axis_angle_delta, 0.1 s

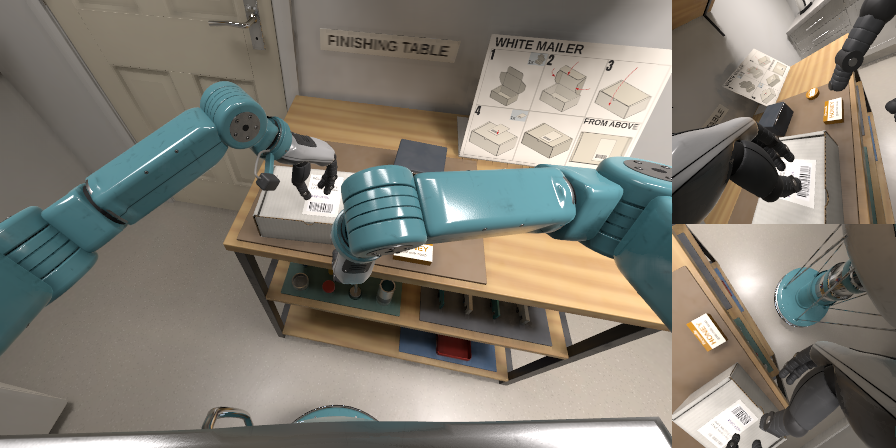R 395 -24 997, 83 13 -53, -55 11 -83, 56, tips 15 12 124, 21 82 126, 4 82 126. L 520 26 968, 1 0 -100, -52 85 -1, 22, tips 14 -28 125, 23 -66 128, 3 -64 127. Base. Camera 123 -2 1408, 58 -1 -81, -2 -100 0

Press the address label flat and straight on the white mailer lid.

right position: -1.4 0.1 0.5; rotation: -0.30 0.67 -0.68 0.1; gripper: 6.5; thumb: 0.0 -0.5 0.0; index: 0.0 0.4 0.0; middle: 0.0 0.4 0.0
left position: -2.1 0.0 4.4; rotation: 0.08 0.97 -0.22 0.3; gripper: 6.3; thumb: 0.1 2.1 -0.1; index: 0.0 -2.1 -0.2; middle: 0.1 -1.9 -0.1
base: 0.0 0.0 0.0
